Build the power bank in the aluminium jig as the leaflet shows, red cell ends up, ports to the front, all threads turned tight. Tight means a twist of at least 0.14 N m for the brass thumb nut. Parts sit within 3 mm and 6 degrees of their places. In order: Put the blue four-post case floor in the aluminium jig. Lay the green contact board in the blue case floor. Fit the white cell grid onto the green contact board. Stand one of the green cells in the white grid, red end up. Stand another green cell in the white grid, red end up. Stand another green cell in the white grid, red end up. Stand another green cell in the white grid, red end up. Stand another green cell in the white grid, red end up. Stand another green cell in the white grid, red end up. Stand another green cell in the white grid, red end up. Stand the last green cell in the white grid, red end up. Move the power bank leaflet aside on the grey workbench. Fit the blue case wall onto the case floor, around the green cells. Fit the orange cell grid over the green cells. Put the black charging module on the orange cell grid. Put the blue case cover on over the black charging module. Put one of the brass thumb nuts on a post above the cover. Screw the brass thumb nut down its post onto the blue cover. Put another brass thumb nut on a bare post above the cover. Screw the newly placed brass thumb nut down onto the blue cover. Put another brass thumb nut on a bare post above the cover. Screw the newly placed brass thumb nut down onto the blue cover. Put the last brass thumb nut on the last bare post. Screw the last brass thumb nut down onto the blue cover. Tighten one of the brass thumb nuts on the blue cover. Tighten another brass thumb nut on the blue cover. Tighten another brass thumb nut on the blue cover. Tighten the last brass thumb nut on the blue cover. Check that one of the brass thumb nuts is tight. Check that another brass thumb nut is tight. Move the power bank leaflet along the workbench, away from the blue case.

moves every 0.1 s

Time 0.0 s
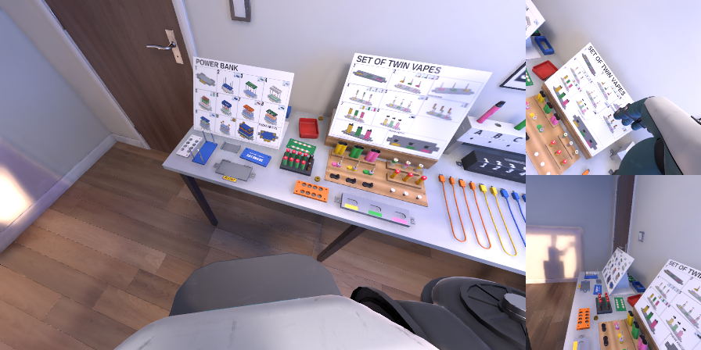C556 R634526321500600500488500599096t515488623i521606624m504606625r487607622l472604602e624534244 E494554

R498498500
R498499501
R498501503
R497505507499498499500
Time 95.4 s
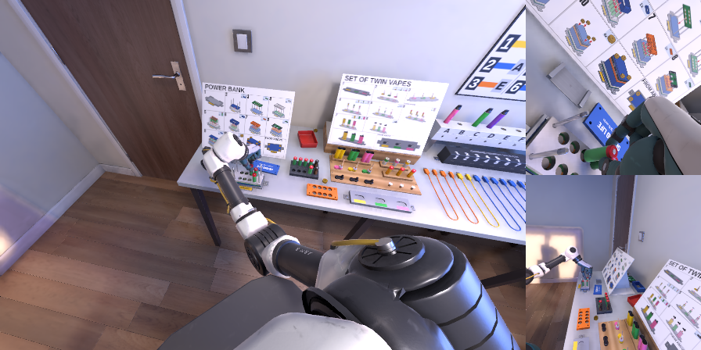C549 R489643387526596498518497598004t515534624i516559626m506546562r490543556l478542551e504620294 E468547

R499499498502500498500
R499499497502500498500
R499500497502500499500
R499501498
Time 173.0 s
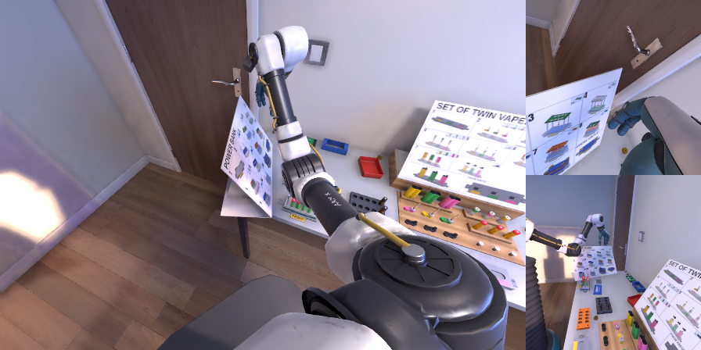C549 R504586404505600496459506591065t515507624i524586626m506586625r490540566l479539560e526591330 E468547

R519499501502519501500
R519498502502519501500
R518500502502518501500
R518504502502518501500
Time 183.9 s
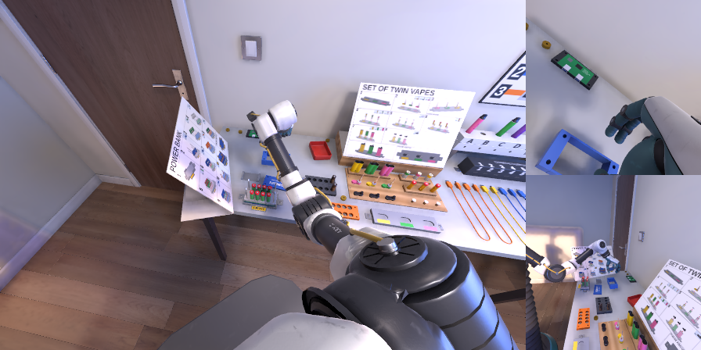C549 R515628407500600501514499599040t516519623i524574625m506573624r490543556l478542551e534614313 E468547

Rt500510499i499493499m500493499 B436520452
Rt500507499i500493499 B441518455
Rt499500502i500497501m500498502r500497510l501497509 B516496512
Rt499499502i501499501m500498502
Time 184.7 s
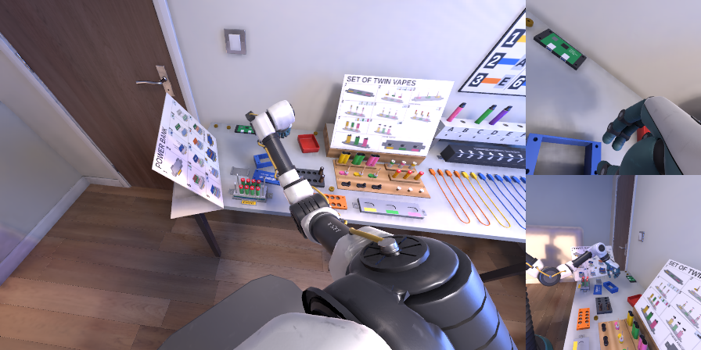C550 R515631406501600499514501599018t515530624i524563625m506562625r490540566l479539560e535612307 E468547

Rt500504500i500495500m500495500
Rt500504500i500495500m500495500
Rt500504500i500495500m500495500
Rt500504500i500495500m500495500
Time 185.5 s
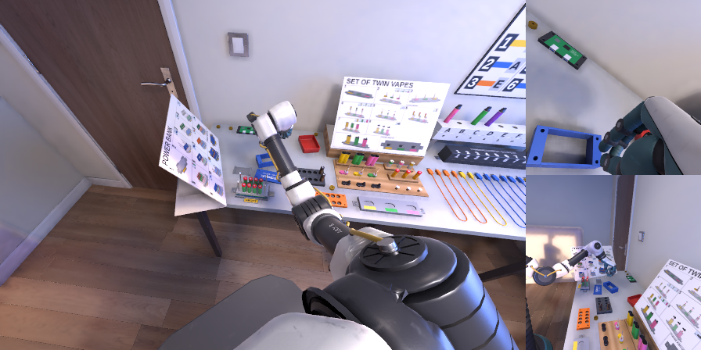C549 R516629407501600500514499599000t515538624i524552626m506551625r490540566l479539560e535614312 E468547

Rt500505500
R501498500500499500500t500501500i500501500m500501500
R496498503500494500500t500490501i502512502m500511501
R492498504500489500500t500474500i502525501m501526501
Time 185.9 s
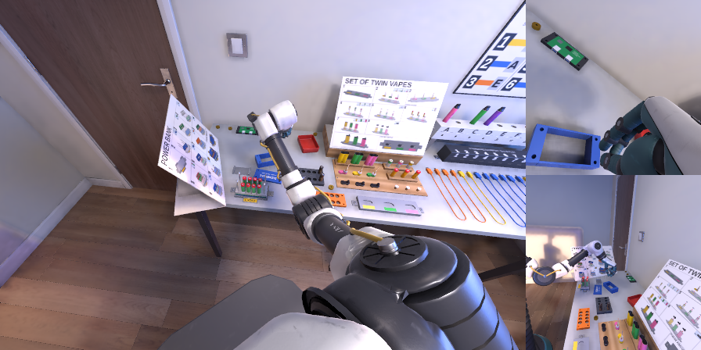C549 R515629408500600501509499600006t515536625i525557627m506557626r490540566l479539560e534613314 E468547

R490498505500486500500t500468500i500531500m500529500
R490500506500484500500t500475499i499521499m500523499
R489506507500482501500t500487499i498514498m499513499
R490516506500483501500
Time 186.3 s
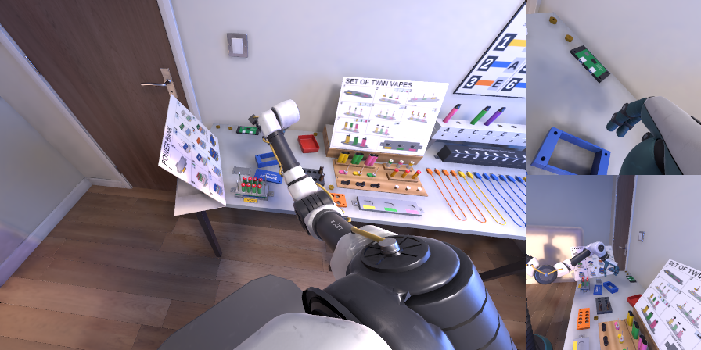C549 R511630411500600500488500599061t515508625i524583626m507584626r490540566l479539560e535611315 E468547

R492531505500486500500
R494539503500490500500
R496537501501494501500
R498526500
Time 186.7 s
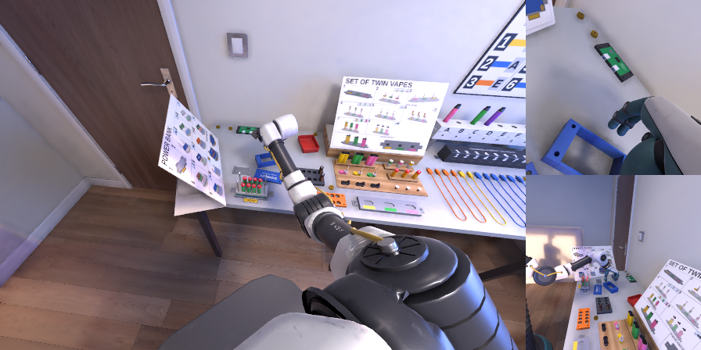C549 R509644413500600500473500596065t515507625i524587625m506586626r490540566l479539560e535613314 E468547

R500513499
hold
R500498498
hold
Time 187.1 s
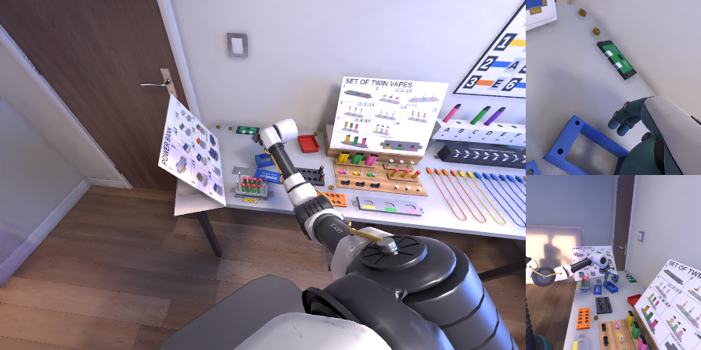C549 R508648413499600501473499596065t515507625i524587625m506586626r490540566l479539560e535614313 E468547

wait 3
R499498499
R498497499
hold
R499498499
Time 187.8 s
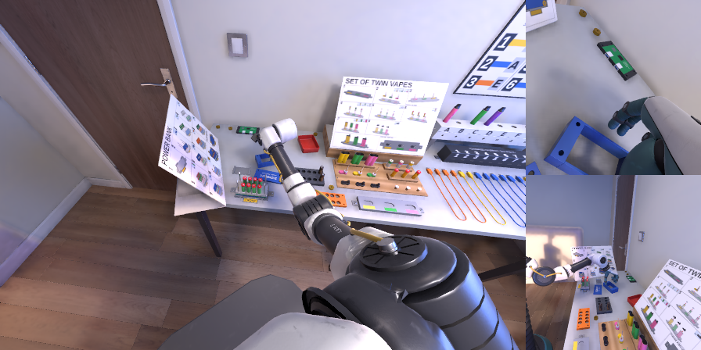C549 R508648413499600501473499596065t515507625i524587625m506586626r490540566l479539560e535614313 E468547

hold
hold
R499507499499500499500
R499516499
R499518499
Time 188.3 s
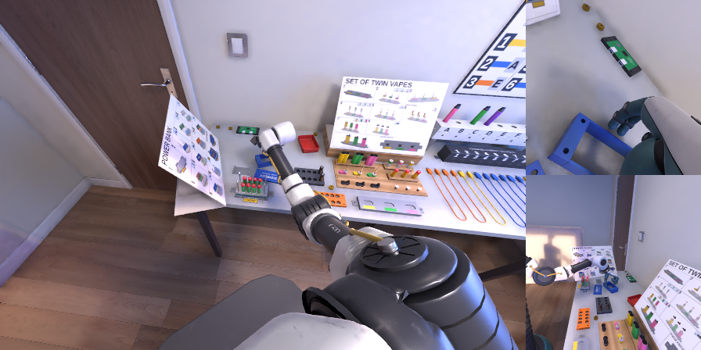C549 R508653413500600499473501596065t515507625i524587625m506586626r490540566l479539560e534614313 E468547

R500513499
R500506499
R500501498
hold
Rt500505500i500495500m500495500
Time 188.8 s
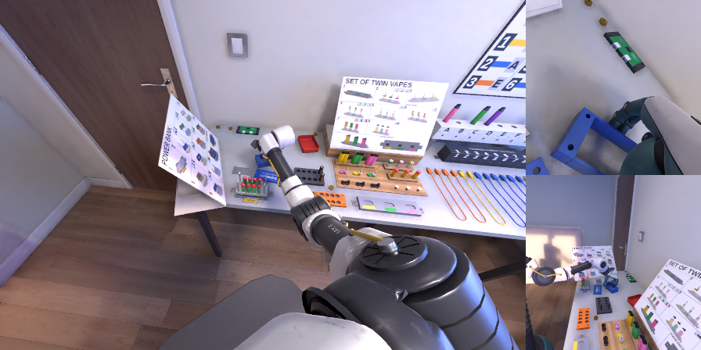C549 R508656413500600500473500596065t515507625i524587625m506586626r490540566l479539560e533614313 E468547

hold
Ri500495500m500495500
Rt500504500i500495500m500495500
Rt500499500i500495500m500499500
Rt500501500i500499500m500499499
Rt500507500i500499500m500497499r500500499l500501499
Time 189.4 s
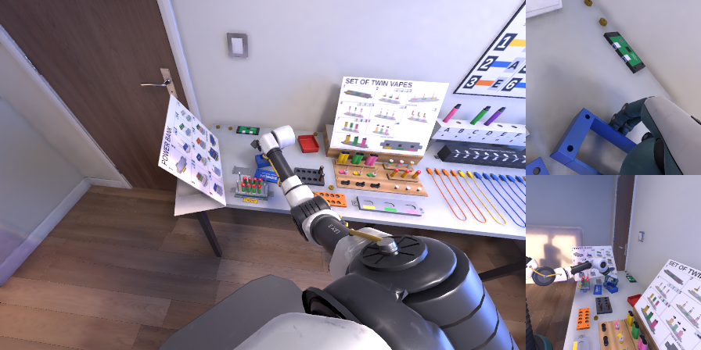C549 R508656413500600500473500596056t515509625i524580625m506581626r490540566l479539560e533614313 E468547

Rt501513499i500497500m500494499r500500497l500500497
Rt501514499i500495500m500494499l501500497
Rt501514499i499493500m500493499r500500497l501500497
Ri499492499m500492498r500500497l501501497
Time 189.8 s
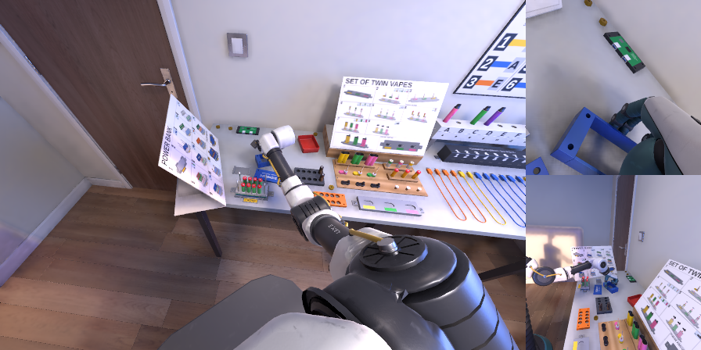C549 R508656413500600500473500596054t515512625i524580626m506580625r490540563l479539557e533614313 E468547

Rr500500497
Rr500500497l500500498
Ri500494499m500493499r500500497l500500498
R499491499
R499477498
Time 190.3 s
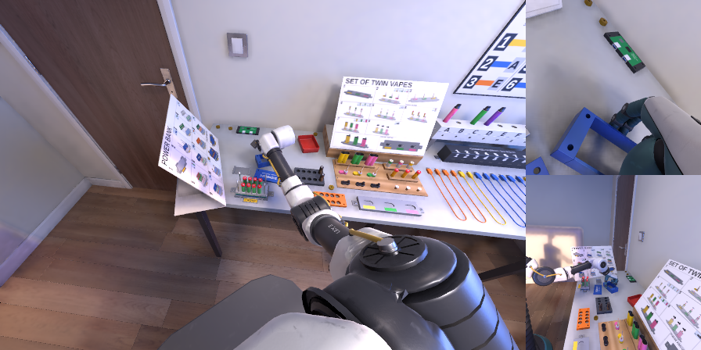C549 R508655413500600500473500596054t515511625i524580625m506580625r490540559l479540553e533614313 E468547

R499462496501501500500r500501498l500501498
R498453490500502500500
R495453481500504500500
R491457472500506500500r499501499l500501499
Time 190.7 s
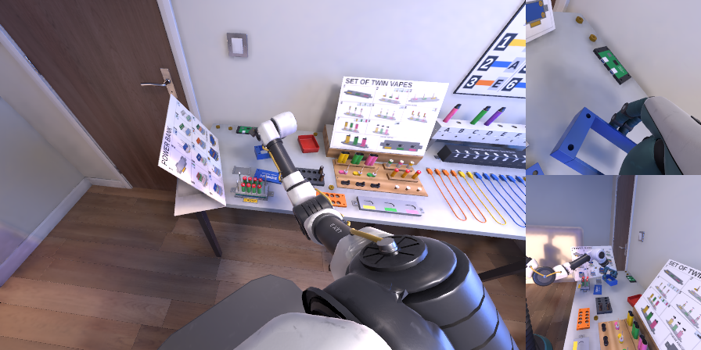C549 R507638410500600501476499597054t515511625i524580625m506580625r491541557l479541551e535614313 E468547

R487468463499509499500
R485476456499511499500
R484487451499511500500r500502499
R484494449499511500500
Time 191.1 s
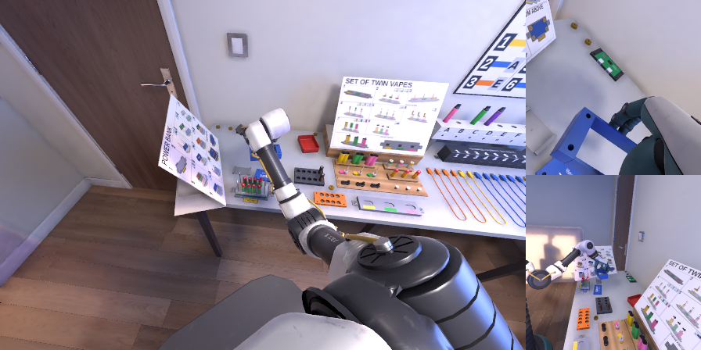C549 R502629393500600500489500599054t515511625i524580625m506580625r490542556l478542551e530620305 E468547

R484498448499512500500
R484499449499512499500
R485501455499511499500
R488505465499508499500
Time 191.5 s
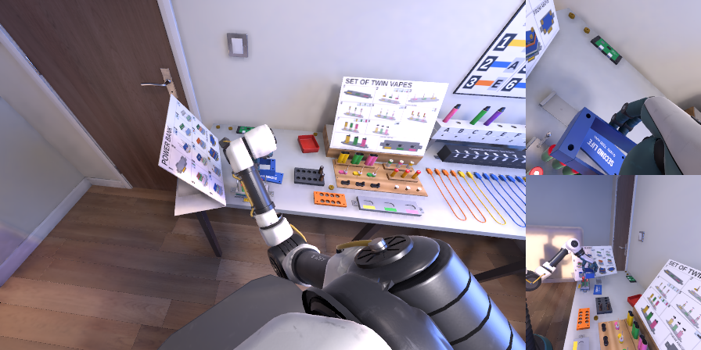C549 R496628376501600500504500600054t515511625i524580625m506580625r490543556l478542551e517627289 E468547

R493506479499505499500
R498503490
hold
hold
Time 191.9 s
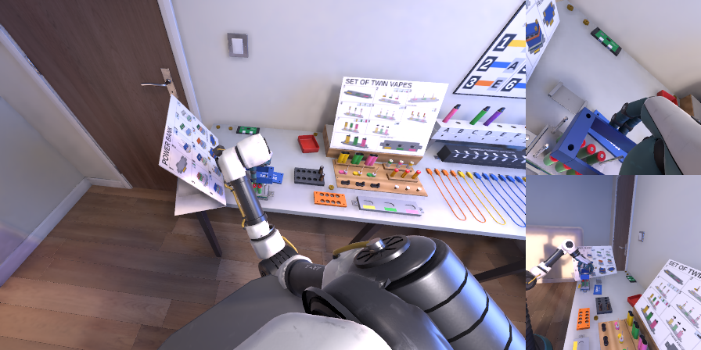C549 R494631368501600499510501599054t515511625i524580625m506580625r490543556l478542551e513628284 E468547

R499498499
hold
hold
R499498499
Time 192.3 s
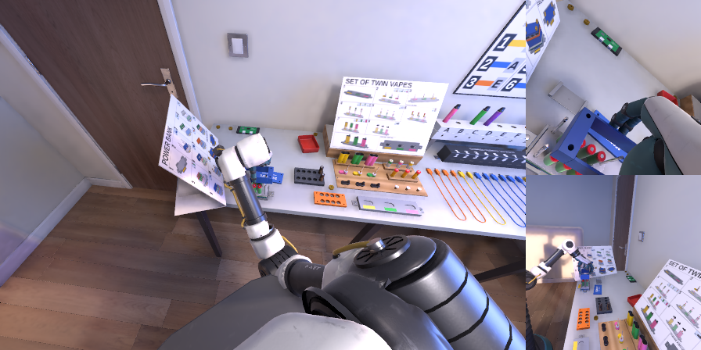C549 R494630368502600499510501599054t515511625i524580625m506580625r490543556l478542551e513628284 E468547

R497498499
R495498499
R493499499
R493499499
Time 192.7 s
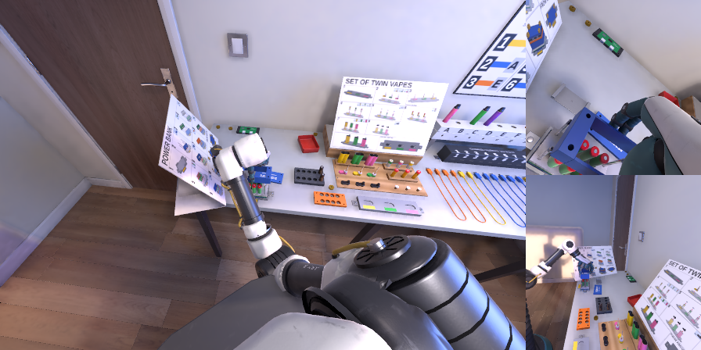C549 R492631369501600499510501599054t515511625i524580625m506580625r490543556l478542551e511627283 E468547

R493499499
R494499500500500499500
R495499500
hold
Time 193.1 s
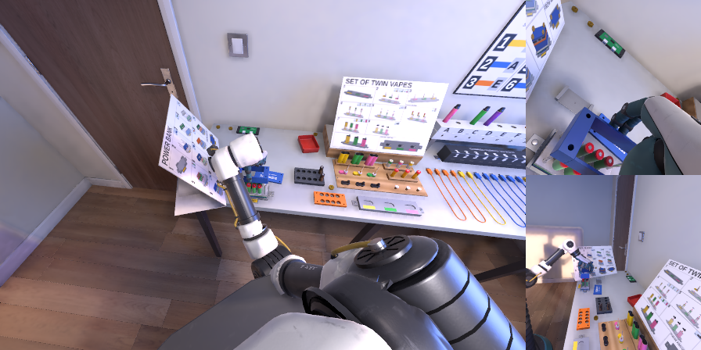C549 R490631369502600499510501599054t515511625i524580625m506580625r490543556l478542551e509627283 E468547

hold
R500499498
hold
R500500499
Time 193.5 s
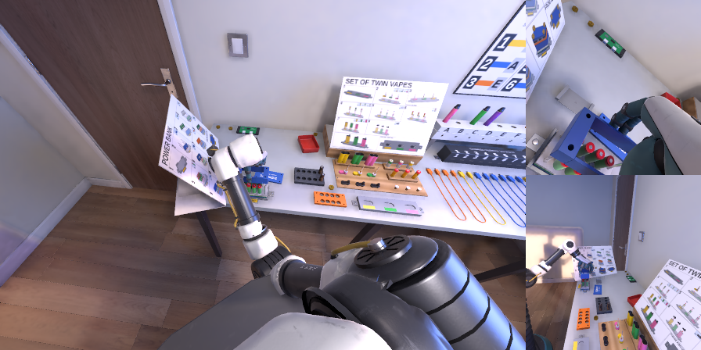C549 R490631369502600499510501599054t515511625i524580625m506580625r490543556l478542551e509627283 E468547

R499501499
R499502499
hold
R500499498
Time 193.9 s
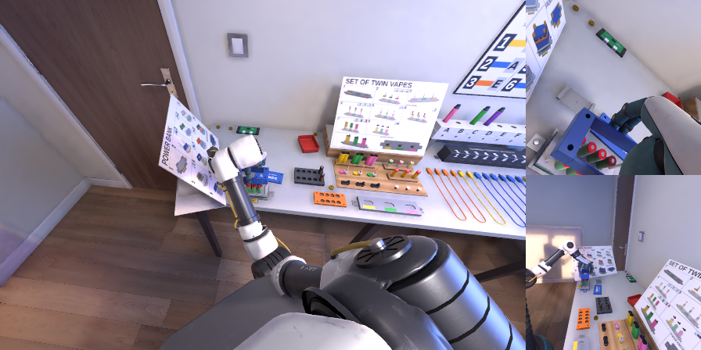C549 R490632369502600499510501599054t515511625i524580625m506580625r490543556l478542551e509627283 E468547

hold
hold
hold
R500499499
R500502499
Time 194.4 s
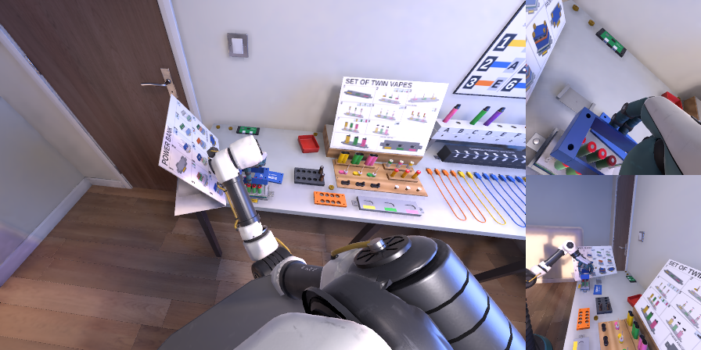C549 R490633369502600499510501599054t515511625i524580625m506580625r490543556l478542551e509627282 E468547

R500504499
hold
R500500498
hold
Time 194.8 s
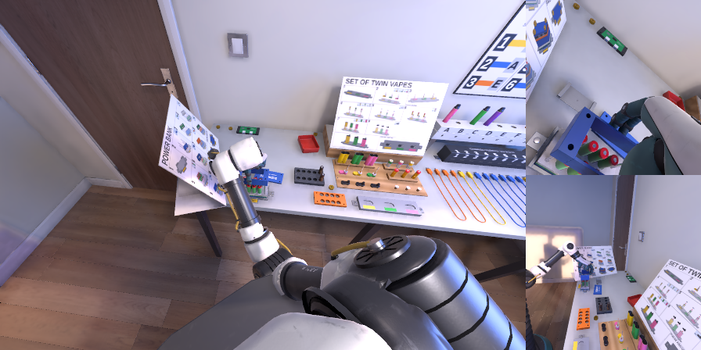C549 R490634369502600499510501599054t515511625i524580625m506580625r490543556l478542551e510628282 E468547

R500499499
R499499500
hold
hold
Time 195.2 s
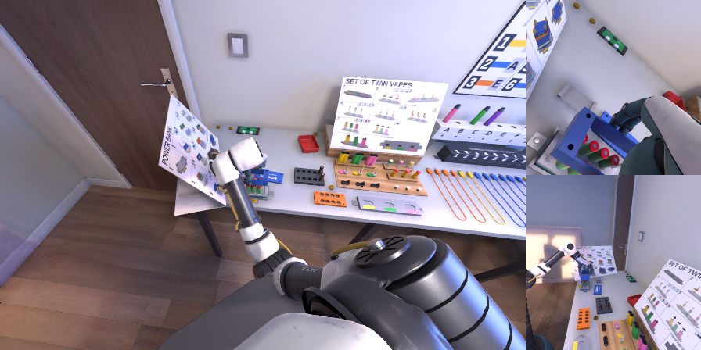C549 R490635369502600499510501599054t516511625i524580625m506580625r490543556l478542551e510628282 E468547

R499499498
hold
R500499498
hold
R501499499
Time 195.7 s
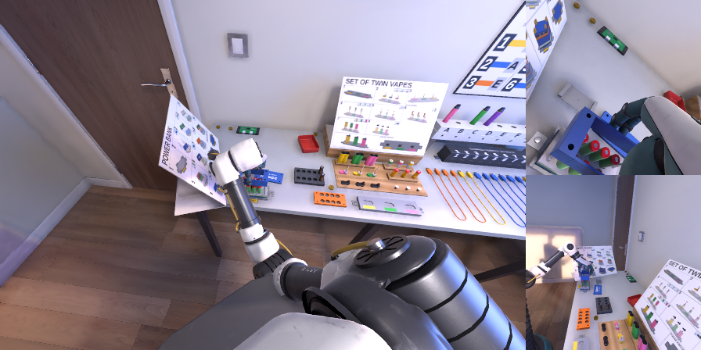C549 R490635369502600499510501599054t516511625i524580625m506580625r490543556l478542551e510628281 E468547

R500499499
R499499499
R499501499
R499503499
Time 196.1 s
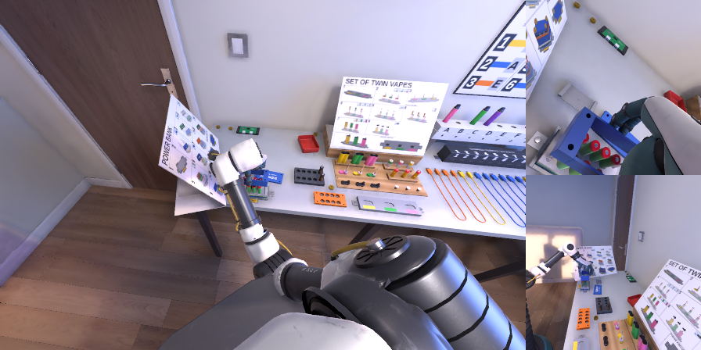C549 R490636369502600499510501599054t516511625i524580625m506580625r490543556l478542551e510628281 E468547

R500504498
R500504498
R500504499
R500504499
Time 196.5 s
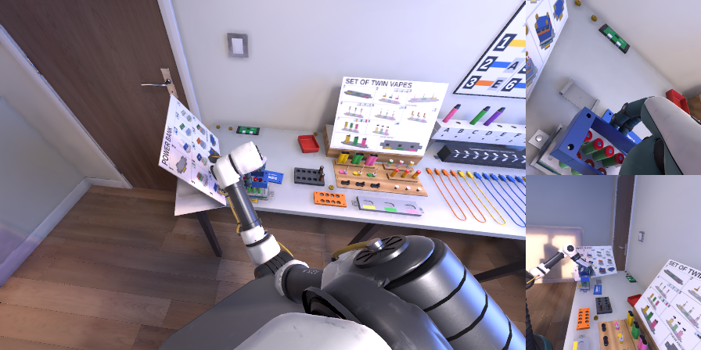C549 R490638369502600499510501599054t516511625i524580625m506580625r490543556l478542551e511628280 E468547

R500504499
R499504498
R499504498
R500504499
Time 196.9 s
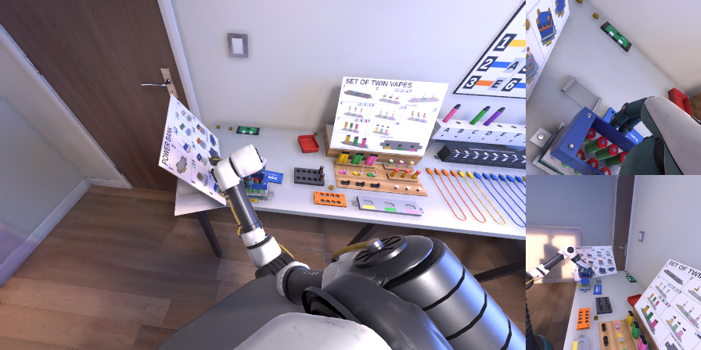C549 R490640369502600499510501599054t516511625i524580625m506580625r490543556l478542551e511629279 E468547

R500504499
R500504499
R499504499
R500504499
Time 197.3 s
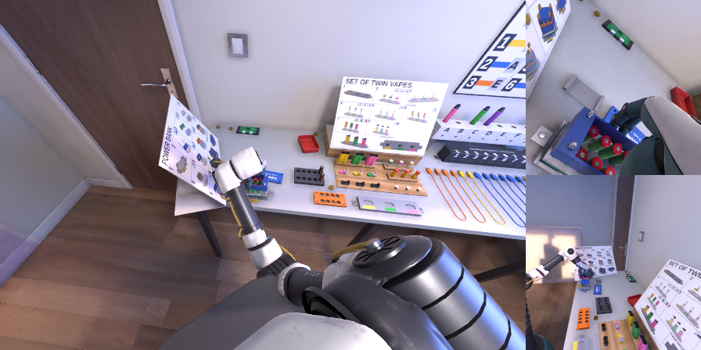C549 R490643369502600499510501599054t516511625i524580625m506580625r490543556l478542551e512629278 E468547

R500504498
R500504498
R499504499
R499504499
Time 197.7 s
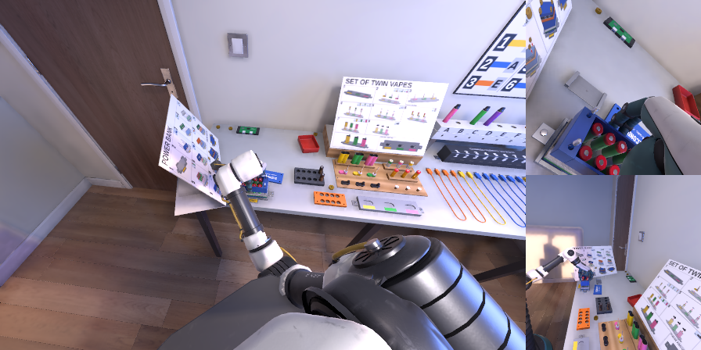C549 R490645369502600499510501599054t516511625i524580625m506580625r490543556l478542551e513630277 E468547

R500504499t499514498
R500504499
R500504499
R500504499
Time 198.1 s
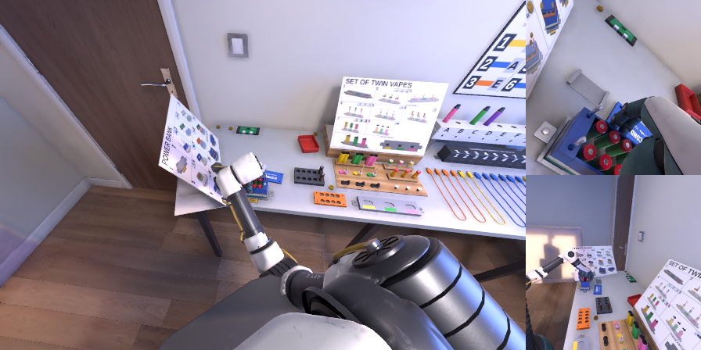C549 R490648369502600499510501599054t515511624i524580625m506580625r490543556l478542551e514630277 E468547

hold
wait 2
Rt500509499i499496500m500495499
Rt500502500i500499500m500499500
Rt500498500i500502500m500502500
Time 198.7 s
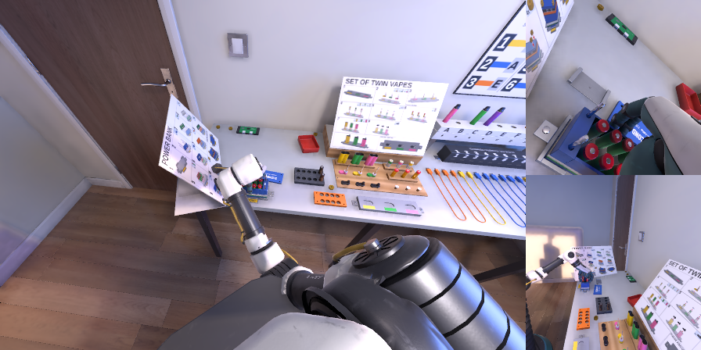C549 R490649369502600499510501599054t515511624i524580625m506580625r490543556l478542551e514630277 E468547

Rt500497500i500504500m500504500
Rt500497500i500504500m500504500
hold
Rt500499500i500502500m500502500r500499504l500499503
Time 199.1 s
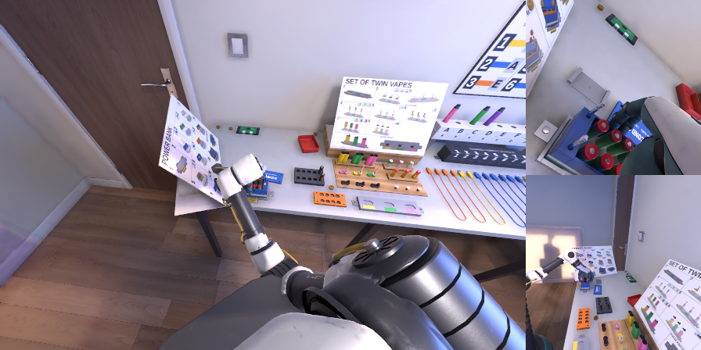C549 R490649369502600499510501599062t515507624i524584625m506584625r490543556l478542551e514630277 E468547

hold
R499495498t500501500r500498507l501498506
R499483498l500499503
R501469500t500502500i500499500m500499500r500499506l501499506
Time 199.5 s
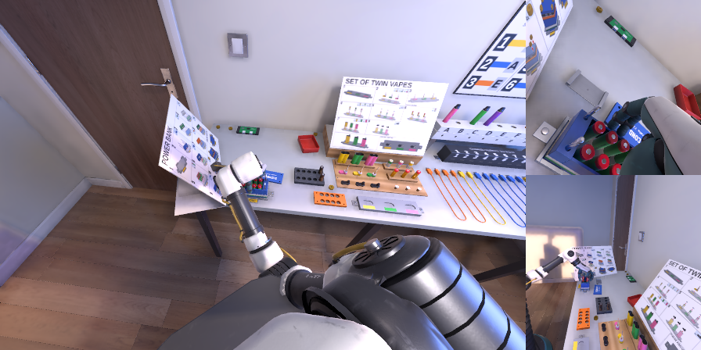C549 R490645369502600499510501599062t515508624i524585625m506585625r490541563l478539556e513630277 E468547

R505458503t500506500i500497500m500497500r500500503l500500503
R512458508t500502500i500499500m500499500r500500503l501500503
R524472516500501501500t500506500i500496500m500497500r500499500l501500500
R535486523t500499500i500499500m500499500r500500501l500500501
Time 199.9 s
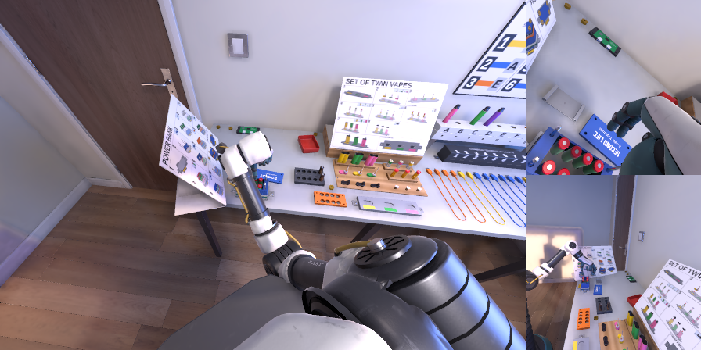C549 R495632373502600499511501599057t515512624i524583625m506583625r490540566l479539559e516627287 E468547

R541495526t500499500
R541497528i500501500m500501500
R540498527501501501500
R540498526
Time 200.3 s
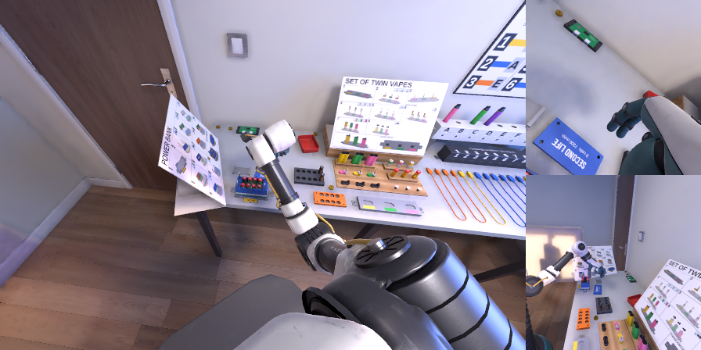C549 R514631386501600499512501599057t515511624i524582625m506583625r490541566l478539560e537625298 E468547

R541499526501501501500
R536502524
R525509517501501500500
R513513508
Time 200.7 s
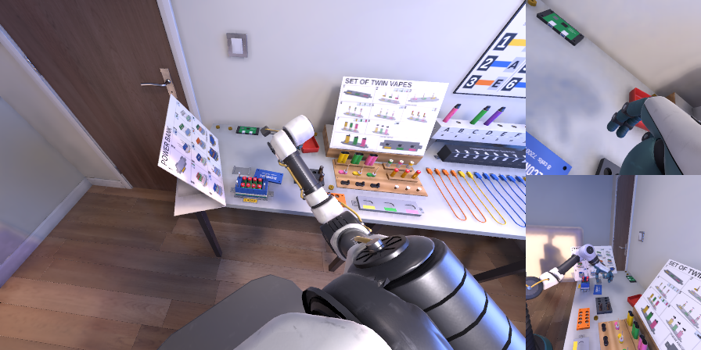C549 R526634395500600499513501599057t515511624i524582625m506583625r490541566l478539560e553619303 E468547

R504509502
hold
hold
hold
B495502496
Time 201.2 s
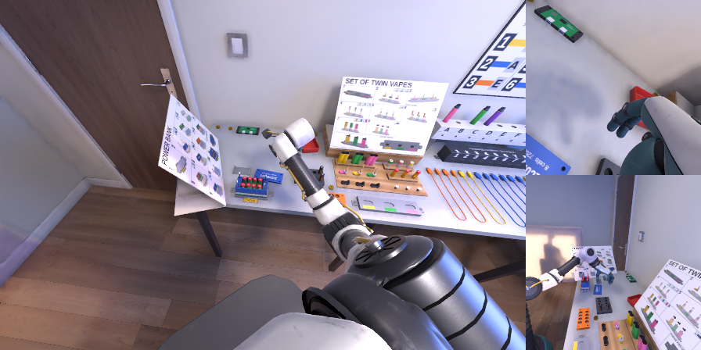C549 R527636395500600500513500599057t515511624i524582625m506583625r490541566l478539560e554619303 E468547

B482506486
B466511475
B454514466
R503494492 B450515462
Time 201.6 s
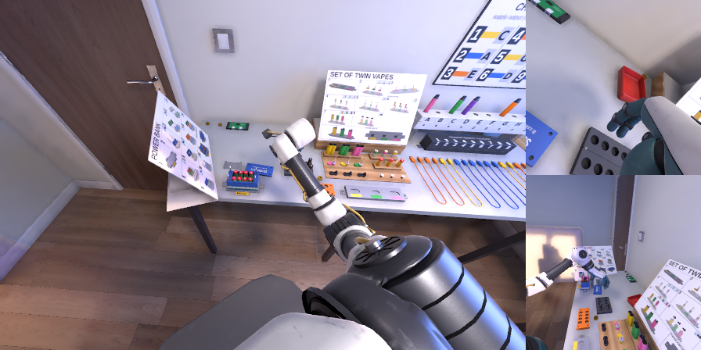C549 R528636393500600500513500599057t515511624i524582625m506583625r490541566l478539560e556619300 E468547

B451515463
B459513469
B474508480
hold
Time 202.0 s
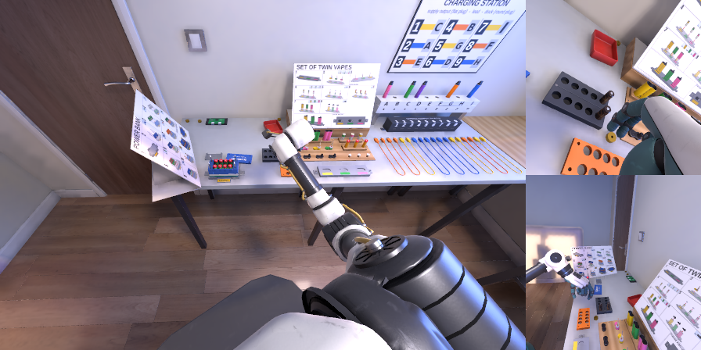C548 R527635396500600501513499599057t515511624i524582625m506583625r490541566l478539560e553619306 E468547

hold
hold
hold
hold
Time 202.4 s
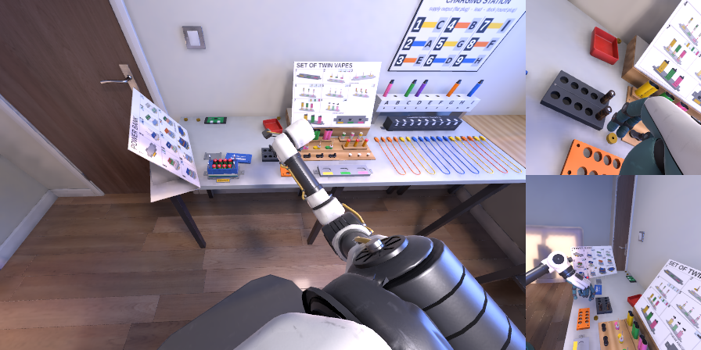C549 R528637395500600499513500599057t515511624i524582625m506583625r490541566l478539560e555619301 E468547

hold
hold
hold
hold
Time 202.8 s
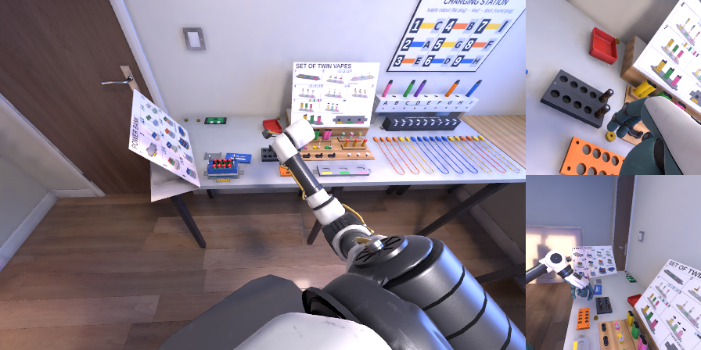C549 R527636395500600500513500599057t515511624i524582625m506583625r490541566l478539560e554619303 E468547

hold
R507499502500496500500
R514502505500491500500
R519514507500489500500
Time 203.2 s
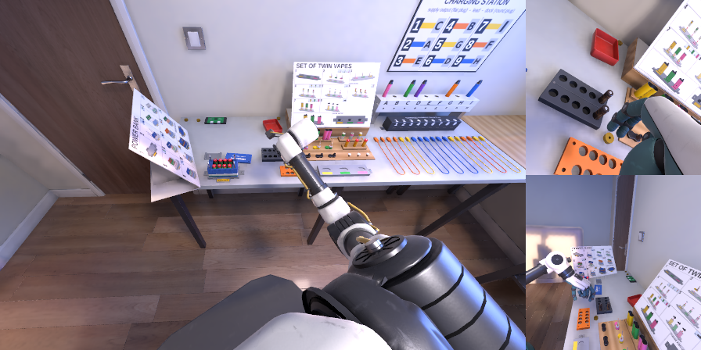C549 R529636396500600500509500600057t515511624i524582625m506583625r490541566l478539560e560617303 E468547

R519525507500489500500
R513529504500492500500
R505523501
R500513499
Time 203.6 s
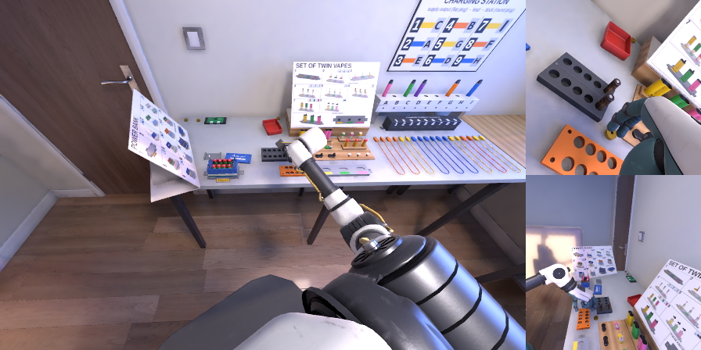C549 R535648399500600499496501600057t515511624i524582625m506583625r490541566l478539560e565616301 E468547

hold
R500499499
hold
hold
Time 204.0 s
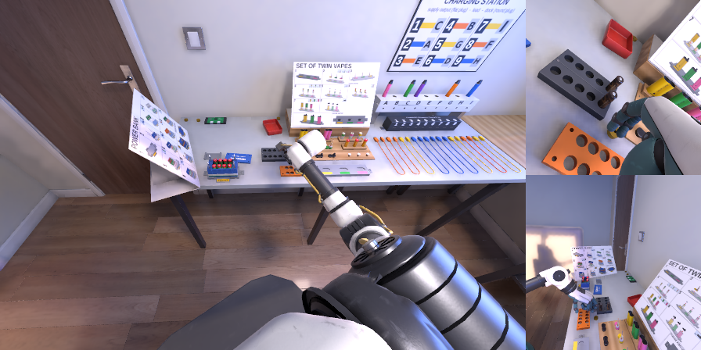C549 R536649399500600500496500600057t515511624i524582625m506583625r490541566l478539560e565616300 E468547

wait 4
R500498499
hold
hold
R500507498
R499516496
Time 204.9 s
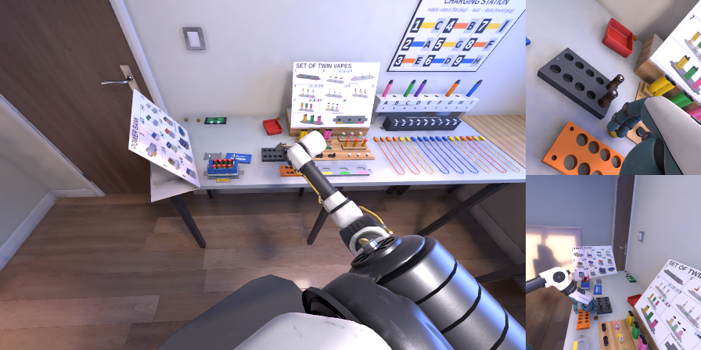C549 R536650399500600500496500600057t515511624i524582625m506583625r490541566l478539560e565617300 E468547

R499518496500499501500
R499513498
R500506499501500500500
hold
